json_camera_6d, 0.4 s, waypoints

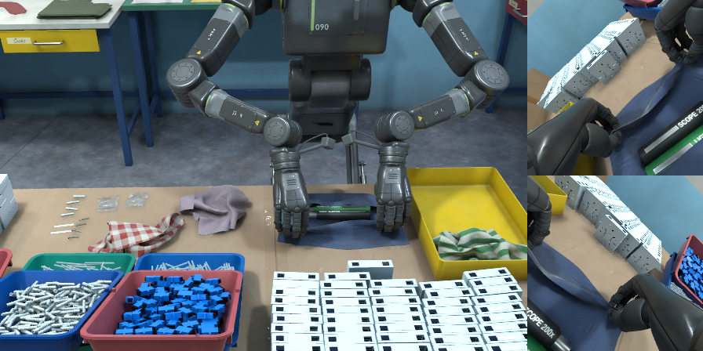R 78 123 1263, 2 86 50, 15 49 -86, 0, tips 15 42 123, 21 54 125, 4 53 124, -13 49 122, -27 52 109. L 272 110 1285, 1 86 51, 12 -50 86, 0, tips 16 -45 121, 21 -59 125, 4 -57 124, -12 -55 122, -28 -57 109. Base. Camera 808, -1 -85 -53
{"right": {"position": [0.078, 0.123, 1.263], "rotation": [0.988, -0.095, 0.121, 0.152, 0.495, -0.856], "gripper": 0.000, "thumb": [0.015, 0.042, 0.123], "index": [0.021, 0.054, 0.125], "middle": [0.004, 0.053, 0.124], "ring": [-0.013, 0.049, 0.122], "little": [-0.027, 0.052, 0.109]}, "left": {"position": [0.272, 0.110, 1.285], "rotation": [-0.993, -0.051, 0.104, 0.115, -0.505, 0.856], "gripper": 0.000, "thumb": [0.016, -0.045, 0.121], "index": [0.021, -0.059, 0.125], "middle": [0.004, -0.057, 0.124], "ring": [-0.012, -0.055, 0.122], "little": [-0.028, -0.057, 0.109]}, "base": [0.000, 0.000, 0.000]}

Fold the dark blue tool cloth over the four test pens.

{"right": {"position": [0.077, 0.102, 1.261], "rotation": [0.988, -0.093, 0.123, 0.152, 0.477, -0.865], "gripper": 0.000, "thumb": [0.017, 0.057, 0.118], "index": [0.020, 0.044, 0.121], "middle": [0.005, 0.051, 0.123], "ring": [-0.013, 0.049, 0.122], "little": [-0.027, 0.053, 0.109]}, "left": {"position": [0.273, 0.093, 1.281], "rotation": [-0.993, -0.049, 0.107, 0.117, -0.479, 0.870], "gripper": 0.000, "thumb": [0.016, -0.053, 0.118], "index": [0.020, -0.050, 0.122], "middle": [0.004, -0.057, 0.124], "ring": [-0.012, -0.055, 0.122], "little": [-0.027, -0.058, 0.109]}, "base": [0.000, 0.000, 0.000]}
